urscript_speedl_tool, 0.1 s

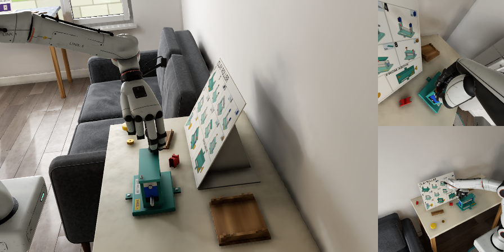R -151 600 1092, 1 100 0, 35 -1 -94, 13, tips 18 49 176, 34 83 178, 8 83 176, -14 61 79, -31 59 72. Base. Camera 730, -3 45 89, 100 8 0

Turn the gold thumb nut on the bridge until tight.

speedl(in_tool([0.011, 0.003, 0.000, 0.02, -0.04, 0.73]), a=5)
rq_move(254)
set_thumb([0.012, -0.001, 0.001])
set_index([0.000, 0.000, 0.000])
set_middle([0.000, 0.000, 0.000])
set_ring([0.000, 0.000, 0.000])
set_little([0.000, 0.000, 0.000])
set_base([0.000, 0.000, 0.00])
